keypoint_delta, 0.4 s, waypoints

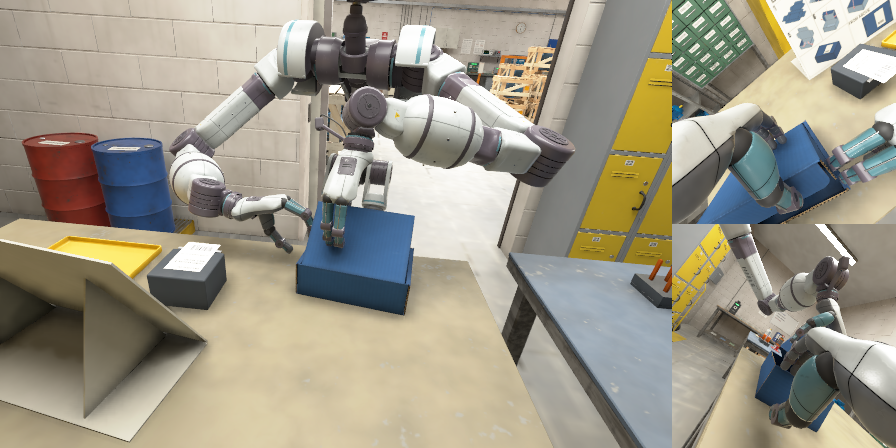R -69 432 791, 66 73 -17, 71 -69 -17, 65, tips 21 15 153, 30 101 154, 6 101 155. L 28 353 713, 5 98 20, 24 -21 95, 83, tips 21 -2 153, 30 -106 154, 6 -106 154. Base. Camera 498, 3 44 90, 100 -6 0

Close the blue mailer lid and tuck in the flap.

R500504499509491500489512504t500500500i500500500m501490498 L500502499494504480504496518t501486501i499502500m500500500 B500500500
